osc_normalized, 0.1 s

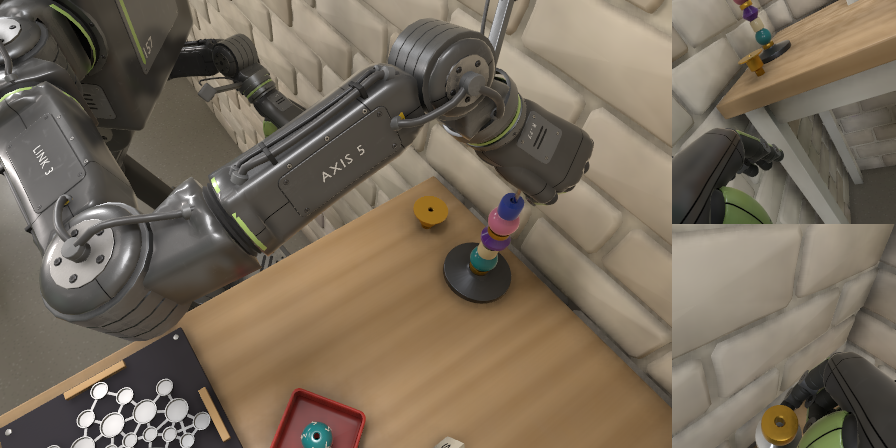R 621 -238 1158, 18 46 -87, 93 -38 0, 22, tips 15 21 124, 15 71 125, 6 44 64, -10 43 57, -22 41 52. L 289 -7 862, 16 -28 -95, -87 41 -27, 96, tips 15 12 123, 21 -106 124, 4 -106 125, -13 -107 122, -28 -104 102. Base. Camera 434 -613 1553, -6 56 -83, 99 11 1

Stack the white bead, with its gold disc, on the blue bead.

[0.004, -0.004, -0.026, 0.000, 0.000, 0.000, 0.86, 0.000, 0.000, 0.000, 0.000, 0.000, 0.000, 0.000, 0.000, 0.000, 0.000, 0.000, 0.000, 0.000, 0.000, 0.000, 0.000, 0.000, 0.000, 0.000, 0.000, 0.000, -1.00, 0.000, 0.000, 0.000, 0.000, 0.000, 0.000, 0.000, 0.000, 0.000, 0.000, 0.000, 0.000, 0.000, 0.000, 0.000, 0.000, 0.000, 0.000]
